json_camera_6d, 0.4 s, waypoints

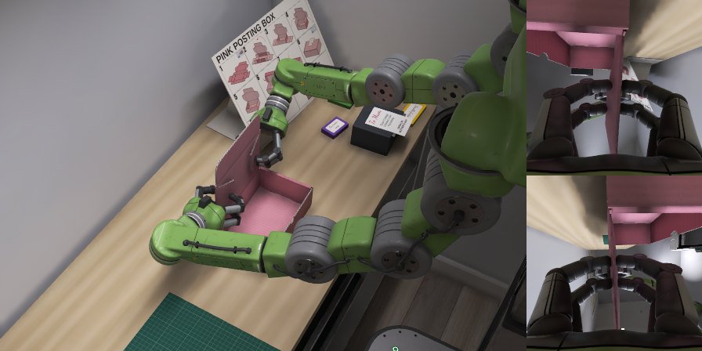R -25 -29 1586, -37 90 -25, 91 30 -28, 2, tips 18 -9 129, 18 9 129, -18 11 130, -18 -10 129. L -86 55 1509, 40 -32 86, -90 -33 30, 9, tips 18 14 128, 18 -10 128, -18 -17 127, -18 11 129. Base. Camera 1287, 0 -67 -74
{"right": {"position": [-0.025, -0.029, 1.586], "rotation": [0.176, 0.328, 0.928, 0.914, 0.296, -0.278], "gripper": 0.002, "thumb": [0.018, -0.009, 0.129], "index": [0.018, 0.009, 0.129], "middle": [-0.018, 0.011, 0.130], "ring": [-0.018, -0.010, 0.129]}, "left": {"position": [-0.086, 0.055, 1.509], "rotation": [-0.185, 0.889, 0.418, -0.896, -0.328, 0.301], "gripper": 0.009, "thumb": [0.018, 0.014, 0.128], "index": [0.018, -0.010, 0.128], "middle": [-0.018, -0.017, 0.127], "ring": [-0.018, 0.011, 0.129]}, "base": [0.000, 0.000, 0.000]}

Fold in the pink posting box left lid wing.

{"right": {"position": [-0.026, -0.029, 1.586], "rotation": [0.178, 0.330, 0.927, 0.913, 0.296, -0.280], "gripper": 0.000, "thumb": [0.018, 0.004, 0.119], "index": [0.017, -0.013, 0.111], "middle": [-0.019, -0.013, 0.111], "ring": [-0.019, 0.012, 0.112]}, "left": {"position": [-0.086, 0.055, 1.510], "rotation": [-0.187, 0.889, 0.419, -0.895, -0.329, 0.300], "gripper": 0.000, "thumb": [0.018, 0.009, 0.126], "index": [0.018, -0.003, 0.125], "middle": [-0.018, -0.010, 0.126], "ring": [-0.018, 0.004, 0.125]}, "base": [0.000, 0.000, 0.000]}
